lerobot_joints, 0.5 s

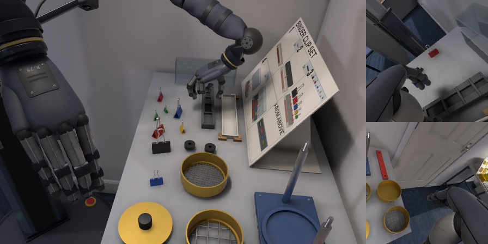R joints 77 13 -85 105 -139 95 -92, 506 43 1128, 0 0 -100, 100 0 0, 96, tips 15 -12 123, 21 106 124, 4 106 125, -13 107 122, -28 104 102. L joints -14 56 4 67 79 -100 -155, 218 554 862, 1 0 -100, 65 76 0, 60, tips 15 -9 124, 24 -84 125, 6 -85 125, -10 -40 66, -21 -39 59. Torso joints 870. Base. Camera 824 -30 1436, -60 49 -64, 61 79 3
{"right_j1.pos": 77.0, "right_j2.pos": 13.3, "right_j3.pos": -85.0, "right_j4.pos": 105.4, "right_j5.pos": -138.8, "right_j6.pos": 94.7, "right_j7.pos": -92.4, "right_grip.pos": 100, "right_thumb_x.pos": 15.0, "right_thumb_y.pos": -12.0, "right_thumb_z.pos": 123.1, "right_index_x.pos": 21.1, "right_index_y.pos": 105.6, "right_index_z.pos": 124.2, "right_middle_x.pos": 4.0, "right_middle_y.pos": 106.3, "right_middle_z.pos": 125.3, "right_ring_x.pos": -12.5, "right_ring_y.pos": 106.7, "right_ring_z.pos": 121.6, "right_little_x.pos": -28.2, "right_little_y.pos": 104.4, "right_little_z.pos": 102.2, "left_j1.pos": -14.5, "left_j2.pos": 55.8, "left_j3.pos": 3.8, "left_j4.pos": 67.3, "left_j5.pos": 78.5, "left_j6.pos": -100.3, "left_j7.pos": -155.2, "left_grip.pos": 63, "left_thumb_x.pos": 15.0, "left_thumb_y.pos": -9.4, "left_thumb_z.pos": 124.4, "left_index_x.pos": 23.8, "left_index_y.pos": -84.3, "left_index_z.pos": 125.4, "left_middle_x.pos": 6.2, "left_middle_y.pos": -84.6, "left_middle_z.pos": 125.3, "left_ring_x.pos": -9.9, "left_ring_y.pos": -40.1, "left_ring_z.pos": 66.4, "left_little_x.pos": -21.3, "left_little_y.pos": -39.0, "left_little_z.pos": 59.3, "t1.pos": 870.2, "forward.pos": 0.0, "left.pos": 0.0, "turn_left.pos": 0.0}

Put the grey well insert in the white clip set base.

{"right_j1.pos": 77.0, "right_j2.pos": 13.3, "right_j3.pos": -85.0, "right_j4.pos": 105.4, "right_j5.pos": -138.8, "right_j6.pos": 94.7, "right_j7.pos": -92.4, "right_grip.pos": 100, "right_thumb_x.pos": 14.9, "right_thumb_y.pos": -12.0, "right_thumb_z.pos": 123.1, "right_index_x.pos": 21.1, "right_index_y.pos": 105.6, "right_index_z.pos": 124.3, "right_middle_x.pos": 3.9, "right_middle_y.pos": 106.3, "right_middle_z.pos": 125.3, "right_ring_x.pos": -12.6, "right_ring_y.pos": 106.7, "right_ring_z.pos": 121.6, "right_little_x.pos": -28.2, "right_little_y.pos": 104.3, "right_little_z.pos": 102.2, "left_j1.pos": -14.3, "left_j2.pos": 55.9, "left_j3.pos": 3.6, "left_j4.pos": 66.1, "left_j5.pos": 78.3, "left_j6.pos": -100.1, "left_j7.pos": -156.5, "left_grip.pos": 63, "left_thumb_x.pos": 15.1, "left_thumb_y.pos": -9.2, "left_thumb_z.pos": 124.4, "left_index_x.pos": 23.8, "left_index_y.pos": -84.8, "left_index_z.pos": 125.4, "left_middle_x.pos": 6.3, "left_middle_y.pos": -84.8, "left_middle_z.pos": 125.4, "left_ring_x.pos": -10.0, "left_ring_y.pos": -41.0, "left_ring_z.pos": 65.9, "left_little_x.pos": -21.0, "left_little_y.pos": -38.9, "left_little_z.pos": 59.2, "t1.pos": 870.1, "forward.pos": 0.1, "left.pos": 0.0, "turn_left.pos": 0.0}
